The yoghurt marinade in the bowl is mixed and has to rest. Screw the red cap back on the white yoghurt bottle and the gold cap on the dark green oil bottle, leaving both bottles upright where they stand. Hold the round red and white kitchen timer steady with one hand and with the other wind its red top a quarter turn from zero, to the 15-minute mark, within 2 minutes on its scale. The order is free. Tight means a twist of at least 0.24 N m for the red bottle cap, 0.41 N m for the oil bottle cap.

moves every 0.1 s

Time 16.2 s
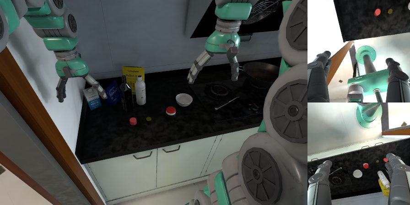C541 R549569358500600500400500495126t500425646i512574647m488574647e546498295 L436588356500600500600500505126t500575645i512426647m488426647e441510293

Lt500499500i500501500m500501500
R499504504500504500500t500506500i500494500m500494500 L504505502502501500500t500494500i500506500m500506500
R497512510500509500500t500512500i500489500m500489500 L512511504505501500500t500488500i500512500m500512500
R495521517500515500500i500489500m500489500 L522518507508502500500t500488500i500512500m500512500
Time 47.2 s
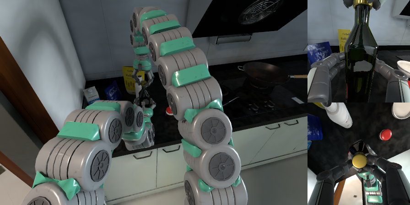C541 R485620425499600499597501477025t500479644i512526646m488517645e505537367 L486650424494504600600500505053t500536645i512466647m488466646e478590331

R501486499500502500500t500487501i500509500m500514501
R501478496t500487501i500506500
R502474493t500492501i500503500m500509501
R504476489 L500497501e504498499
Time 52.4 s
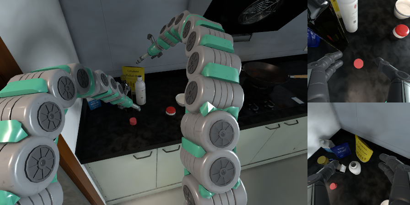C541 R489604463444568547564500577097t500442646i512557647m488557647e539540370 L467655413523586546589500455078t500548645i512453647m488453646e444556332

R529531493508481511500e552536513 L500511501481521511500
R526530493507482512500e547543515 L501513501483520512500
R526532492506482511500 L502513501484519513500
R525532491505482511500 L503515501485519514500
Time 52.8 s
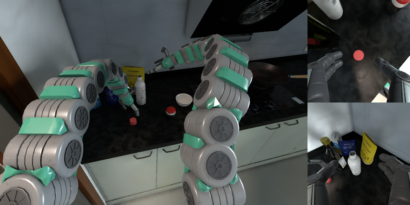C541 R500617459422552535541499591097t500442646i512557647m488557647e559557376 L467660413515598515572500430078t500548645i512453647m488453646e451564345

R522529491503484510500 L503514501488517514500
R518523493502488508500 L503511500491513511500
R511516495501492505500 L501507500495509507500
R505506498 L500503500498504503500
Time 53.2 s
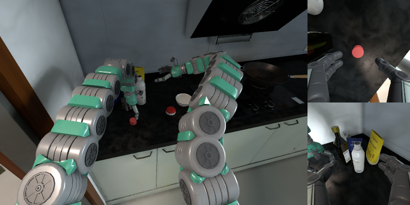C541 R508627456412541523524499597097t500442646i512557647m488557647e567574382 L468665412501600500556500417078t500548645i512453647m488453646e459575353

hold
R499501499
hold
L500500500
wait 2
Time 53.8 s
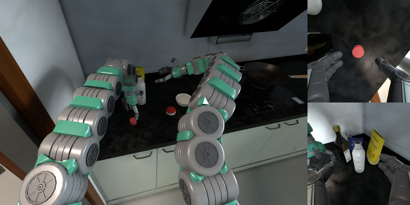C541 R508627456411541522524500597097t500442646i512557647m488557647e567575383 L468665412500600500555500417078t500548645i512453646m488453646e459576353

R495509501t500506500i500495500m500496500 L500504500t500495500i500505500m500505500
R489518503m500495500 L500508500t500489500i500510500m500511500
R482528504i500495500 L500512500t500488500i500512500m500513500
R478534505500500501500m500498500 L500515500t500497500i500502500m500503500
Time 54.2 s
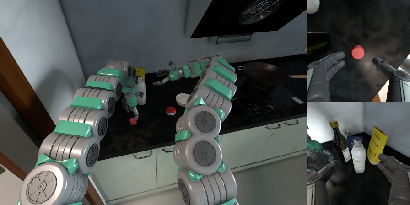C541 R504635457411541521523500597088t500447646i512553646m488553647e563579385 L468668412500600499555499417062t500540646i512461647m488461646e459578354

R475536506t500511501i500491501m500492501 L500518500t500487498i500510499m500510499
R472536507t500501500i500499500m500499500 L500519501t500497500i500504500m500503500
R470536507t500504500i500494500m500494500 L500518501t500491498i500508499m500508499
R469533507t500495499i500503499m500502499 L500516500t500502501i500500501m500500501
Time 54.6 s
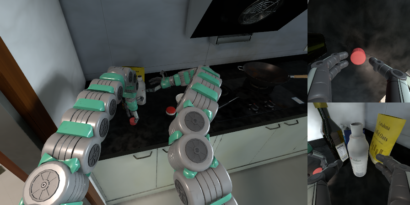C541 R492651460411540521523500597080t500452646i512549647m488549647e553591390 L468676413500600499555500417048t500533645i512467646m488468646e459583355

R470528506i500502500 L500513499
R474523506m500503500 L500511499
R480514505i500502500 L500508500i500499500m500499500
R487509504 L500505500
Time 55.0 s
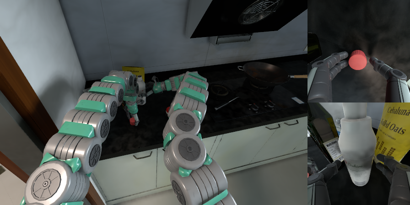C541 R480661462411540521523500597085t500448645i512550647m488551647e544599394 L468681412500600499555500417050t500534646i512467647m488467647e459586356

R493505502 L500503500
hold
hold
hold
Rt500506500i500495500m500495500 Lt500495500i500505500m500505500
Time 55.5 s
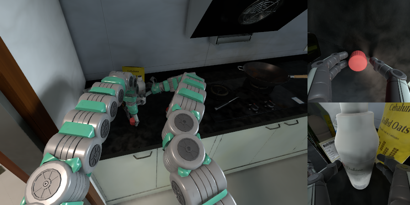C541 R478662463411540521523500597085t500448645i512551647m488551647e542600394 L468682412500600500555500417051t500535646i512466647m488467646e459586356

hold
Ri500495500 Lt500495500i500505500
Ri500495500m500495500 Lt500494500i500505500m500505500
Ri500495500m500495500 Lt500494500i500505500m500505500
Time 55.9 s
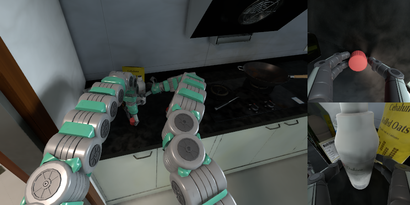C541 R478662463411540521523500597074t500454645i512545646m488545647e542600394 L468682412500600500555500417038t500528646i512472647m488473647e459586356

Ri500495500m500495500 Lt500494500i500505500m500505500
Rt500502500i500495500m500495500 Lt500499500i500505500m500501500
Rt500503500i500495500m500495500 Lt500495498i500503499m500503499
Rt500505500i500495500m500495500 Lt500487495i500509497m500510497
Rt500505500i500495500m500499500 Lt500478492i500515495m500516495
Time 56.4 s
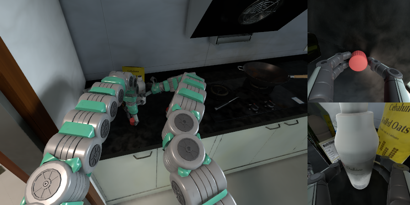C541 R478662463411540521523500597066t500457645i512539647m488540647e542600394 L468682412500600500555500417034t500526645i512475647m488474647e459586356

Rt500505500i500500501m500501500
Ri500497500m500496500
Rt500513499i500489499m500488499 Lt500482494
Rt500521496i500482497m500481497
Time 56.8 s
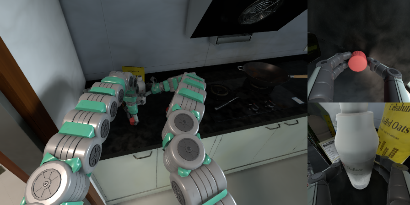C541 R478662463411540521523500597063t500459645i512538647m488539647e542600394 L468682412500600500555500417032t500524645i512476646m488474646e459586356

Rt500523495i500481496m500481496
Rt500525494i500480496m500479496
Ri500480496
hold
